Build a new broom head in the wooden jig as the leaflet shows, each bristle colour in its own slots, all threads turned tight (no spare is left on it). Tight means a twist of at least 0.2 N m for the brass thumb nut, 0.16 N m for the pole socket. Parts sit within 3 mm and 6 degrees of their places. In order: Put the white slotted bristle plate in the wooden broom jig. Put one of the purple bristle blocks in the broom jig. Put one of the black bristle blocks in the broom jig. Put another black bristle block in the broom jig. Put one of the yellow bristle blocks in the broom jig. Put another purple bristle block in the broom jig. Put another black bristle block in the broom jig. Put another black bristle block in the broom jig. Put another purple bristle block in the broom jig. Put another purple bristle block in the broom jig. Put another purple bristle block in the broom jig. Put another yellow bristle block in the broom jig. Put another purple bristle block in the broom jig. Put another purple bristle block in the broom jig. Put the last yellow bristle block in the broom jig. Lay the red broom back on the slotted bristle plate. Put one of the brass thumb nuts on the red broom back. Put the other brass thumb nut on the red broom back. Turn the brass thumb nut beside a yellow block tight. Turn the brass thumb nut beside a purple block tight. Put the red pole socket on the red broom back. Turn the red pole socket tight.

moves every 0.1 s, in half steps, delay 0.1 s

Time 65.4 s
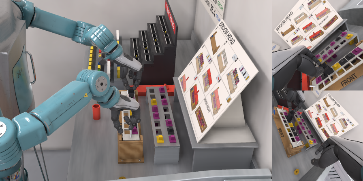C532 R493675480500600500588500548009t515530624i516564625m506544574e423638416 L498681552502600500400502491001t515465624i516443626m507455563e448656616

L500510500
L500514500
L500512500
hold
hold
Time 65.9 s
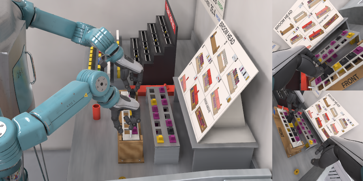C532 R493675480500600500588500548009t515530624i516564625m506544574e423638416 L498684552502600499400502491001t515465624i516443626m507455563e447657616

hold
L500528500
L500556500
L500566500
L500554500
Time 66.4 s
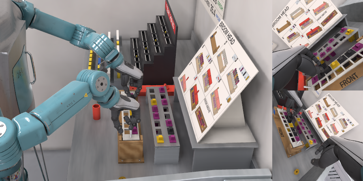C532 R493675480500600500588500548009t515530624i516564625m506544574e423638416 L498693552502600499400502491001t515465624i516443626m507455563e445662617

L500532500
hold
L500502500
hold
hold
L500508500t502492497
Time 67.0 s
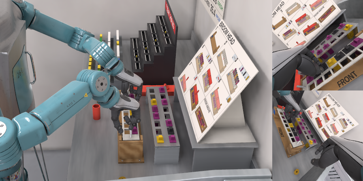C532 R493675480500600500588500548009t515530624i516564625m506544574e423638416 L499697552502600499400502491001t515465624i516443626m507455563e444664617

L500514500t502494498i501506498
L500512500t500498499i500502499
L500506500t500501500i500499500
Li500499500
L500496500t500502500i500498500e505492504
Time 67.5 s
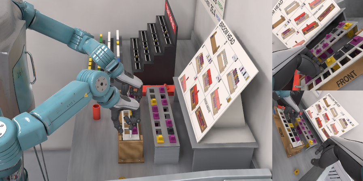C532 R493675480500600500588500548009t515530624i516564625m506544574e423638416 L498700552502600499400502491003t515467624i516442626m507455563e443665617

L500484500t500503500i500498500
L501476502500502500500t500505500i499494500m500500502
L500476500502510499500t500503500i499495500
L502480499503520498500t500501500m500500505
L504482500505530497500m500503506
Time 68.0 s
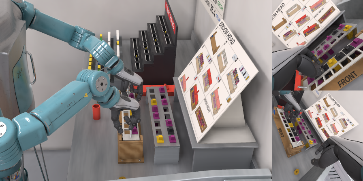C532 R493675480500600500588500548009t515530624i516564625m506544574e423638416 L499695552503600500400503496010t515471624i515436626m507456564e445662619

L509482499506536494500m499501507
L515484498506538494500
L519488496507538496500m500499504
L521494497507538496500
L521498497506538494500m500500502
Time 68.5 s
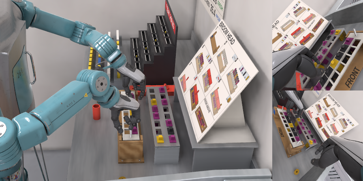C532 R493675480500600500588500548009t515530624i516564625m506544574e423638416 L502691552507600504405506529009t515471624i515435626m506457572e446657623

L522500498506538494500m500500502
L522498498506538494500
L522498498506538494500e505478509
L521500497507538496500
L523500496507538496500
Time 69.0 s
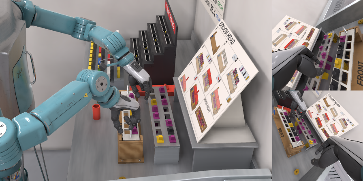C532 R493675480500600500588500548009t515530624i516564625m506544574e423638416 L508691551514599506421508561009t515470624i515435626m507457574e446653626

L523502496506538494500
L522500498506540494500
L522500498507540496500
L522502498507538496500
L522506498506538494500
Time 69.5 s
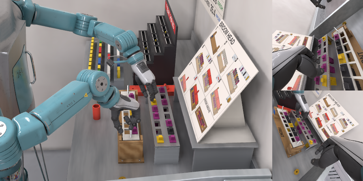C532 R493675480500600500588500548009t515530624i516564625m506544574e423638416 L514691550520598506445506583009t515470624i515435626m507457574e448650625

L518512499506538494500
L515514498506538494500
L512518500506538494500
L507520500506538494500
L503520501507532496500
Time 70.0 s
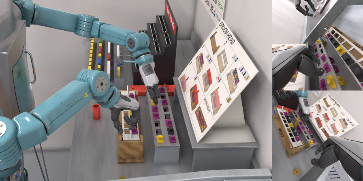C532 R493675480500600500588500548009t515530624i516564625m506544574e423638416 L519694550527596503480503598009t515470624i515435626m507457574e450650619

L500518500505524497500
L500520500503514498500
L500520500t500498500i500505500
L500514500t500495500i501507500
L500508500
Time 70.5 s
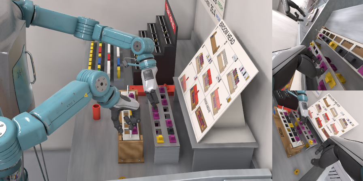C532 R493675480500600500588500548009t515530624i516564625m506544574e423638416 L519699550529596501495500600007t515470624i515437626m507457574e450651616

Lt500496500i501507499
Lt500496500i500502499
Lt500499500i500504499
Lt501495498i501507498m500500498
Lt501493497i502510497m500500497
Lm500500497
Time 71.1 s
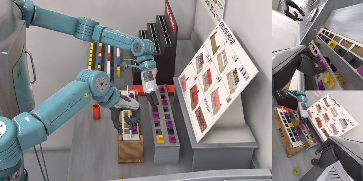C532 R493675480500600500588500548009t515530624i516564625m506544574e423638416 L519700550529596501495500600001t515466624i516442626m507457574e450651615

L501486502t501493498m500500497
L501460502m500500497
L501428502m500500497
L500404500t500492498m500500497e513450513
L486402497
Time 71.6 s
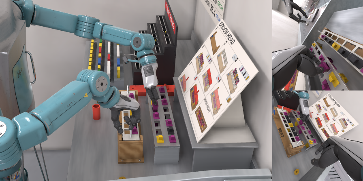C532 R493675480500600500588500548009t515530624i516564625m506544574e423638416 L519690550529596501495500600001t516466624i516443626m507457569e452645618

L460420491m500500497
L433448486
L414476481500498500500m500500497
L406496479
L406506479
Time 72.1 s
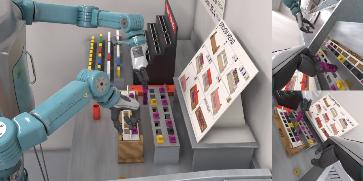C532 R493675480500600500588500548009t515530624i516564625m506544574e423638416 L504675547530595502494500600001t515466624i517443626m507457565e450642627

L422518484t501492498m500499498e487510524
L449534489e489514516
L475534494
L492520498
hold
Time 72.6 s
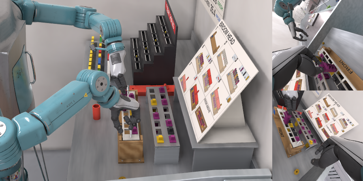C532 R493675480500600500588500548009t515530624i516564625m506544574e423638416 L490680544530595502494500600001t515466624i517443626m507456563e447645631

hold
hold
L500500500
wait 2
L508502493497498499500
L514504489
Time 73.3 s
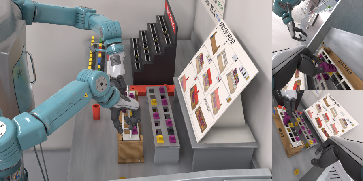C532 R493675480500600500588500548009t515530624i516564625m506544574e423638416 L490681543530595501494501600001t515466624i517443626m507456563e447645631

L511506491
L504506495499500498500
L500510500
L498514501
L500510500
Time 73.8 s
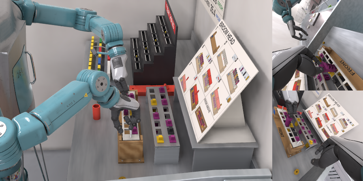C532 R493675480500600500588500548009t515530624i516564625m506544574e423638416 L492683542530595500493502600001t515466624i517443626m507456563e447647630

L500504500
hold
hold
L500530500
L500558500t502492498m500499500
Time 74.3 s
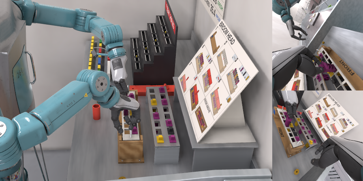C532 R493675480500600500588500548009t515530624i516564625m506544574e423638416 L492686542530595501493502600001t515466624i517443626m507456563e447648630

L500564500
L500554500
L500534500
hold
hold
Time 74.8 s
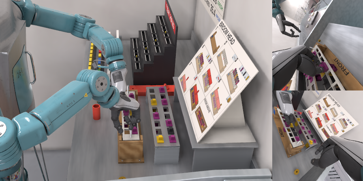C532 R493675480500600500588500548009t515530624i516564625m506544574e423638416 L492697542530595501493502600002t516466624i517443626m507455563e445654629

hold
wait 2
L500506500
L500514500t501494498i500506498
L500514500t500498499i500502499
L500506500t500501500i500499500
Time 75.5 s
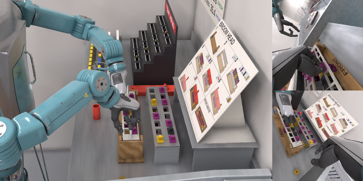C532 R493675480500600500588500548009t515530624i516564625m506544574e423638416 L492699542530595500493502600002t516466624i516443625m507455563e445655629

Lt500501500
L500496500t500502500i500498500
L500486500t500502500i500498500
L504474502t500504500i499496500
L518464510t500503500i499495500m500500502
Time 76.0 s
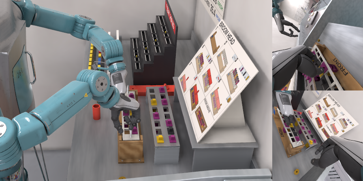C532 R493675480500600500588500548009t515530624i516564625m506544574e423638416 L492698542530595501493502600006t516469624i516441626m507455563e445654629

L537462520t500501500m500502504
L562474533m500502508
L581488542501502502500m500501504
L593496549
L595498550m499500502
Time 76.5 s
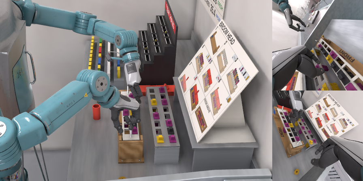C532 R493675480500600500588500548009t515530624i516564625m506544574e423638416 L509691551529596501494501600009t515470624i515436626m507456569e448649627

L594504548502500499500
L590510544
L566526535502502499500m500500502
L539540523m500500502
L519540512m500500502
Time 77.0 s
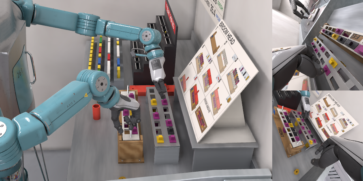C532 R493675480500600500588500548009t515530624i516564625m506544574e423638416 L528696561529596500495501600009t515470624i515436626m506457572e452647614

L508530505t500498500i500503500m500500502
L501516502t499495500i500506500
L500506500
L500502500t500496500i501506500
Lt500496500i501506500
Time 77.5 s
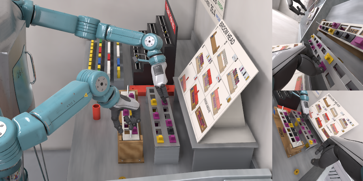C532 R493675480500600500588500548009t515530624i516564625m506544574e423638416 L529700562530596501495501600002t515466624i516441626m506457574e452648612

Lt501500500i500502500
Lt501496499i501505498m500500499
L500498500t501492497i501508496m500500497
L500474500
L501444502t500491497i501509497m500500497
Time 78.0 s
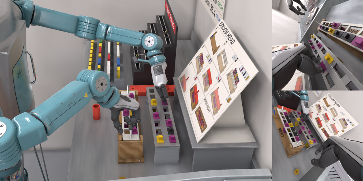C532 R493675480500600500588500548009t515530624i516564625m506544574e423638416 L529700562530596501495500600001t515465624i516443625m506457572e452648612

L501414502m500500497e510454517
L496400498m500500497
L473410493t501492498m500500497
L446436488
L422466484501498502500m500500497
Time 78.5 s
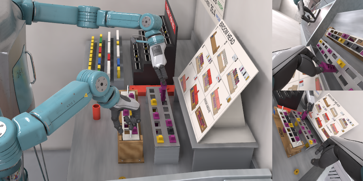C532 R493675480500600500588500548009t515530624i516564625m506544574e423638416 L525678561530595501495500600001t515465624i516443625m506457568e453639618

L409486480
L403496479e475506559
L403500479498500501500m500500497
L407504477
L412512478
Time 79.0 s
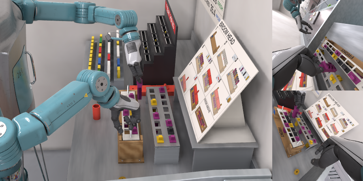C532 R493675480500600500588500548009t515530624i516564625m506544574e423638416 L502675556530595502493500600001t515465624i516443625m506456565e447640634

L435526485m500499499
L460536491
L484528496
hold
L499500498
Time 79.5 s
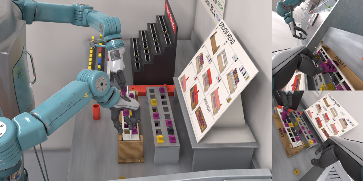C532 R493675480500600500588500548009t515530624i516564625m506544574e423638416 L489681553530595502494500600001t515465624i516443625m506455563e443645639

hold
hold
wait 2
L508502493
L513504487499498498500
L511506491
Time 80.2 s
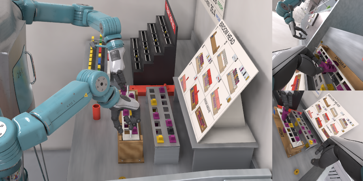C532 R493675480500600500588500548009t515530624i516564625m506544574e423638416 L490681552530596501494500600001t515465624i516443625m506455563e444645637

L503506498
L500510500
L500514500
L500512500
hold
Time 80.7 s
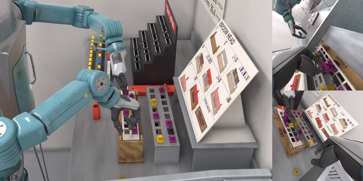C532 R493675480500600500588500548009t515530624i516564625m506544574e423638416 L491683551530595501493501600001t515465624i516443625m506455563e444646637

hold
hold
L500528500
L500556500
L500566500
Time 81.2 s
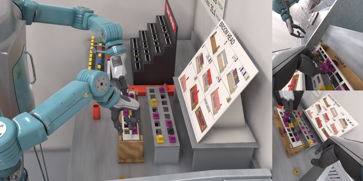C532 R493675480500600500588500548009t515530624i516564625m506544574e423638416 L491690551530595501493501600001t515465624i516443625m506455563e443649637

L500554500e493518497
L500532500
L500510500
hold
hold
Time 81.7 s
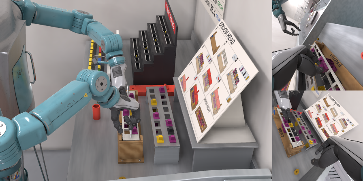C532 R493675480500600500588500548009t515530624i516564625m506544574e423638416 L491697551530595501493501600001t515465624i516443625m506455563e442652637

L498496501
L498490501
hold
hold
L498500501
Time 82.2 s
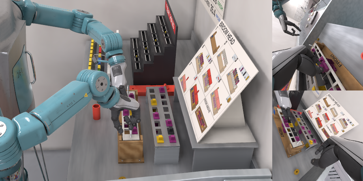C532 R493675480500600500588500548009t515530624i516564625m506544574e423638416 L491696551530595501493501600001t515465624i516443625m506455563e442651637

L498504501
L500508500
L500510500t502491498i501508498
hold
hold
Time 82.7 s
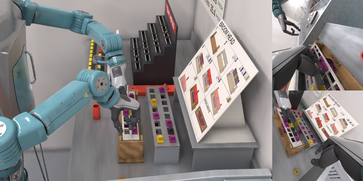C532 R493675480500600500588500548009t515530624i516564625m506544574e423638416 L491696551530595501493501600001t515465624i516443626m506455563e442652637

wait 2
L500498500
L500492500
L499492498
L501494497
L502500499
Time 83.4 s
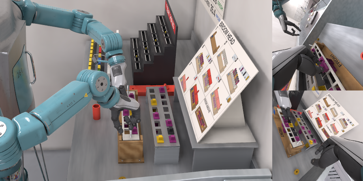C532 R493675480500600500588500548009t515530624i516564625m506544574e423638416 L491695551530595501493501600001t515465625i516443626m506455563e442651637

L502504499
L500508500
L500510500
L500508500
hold
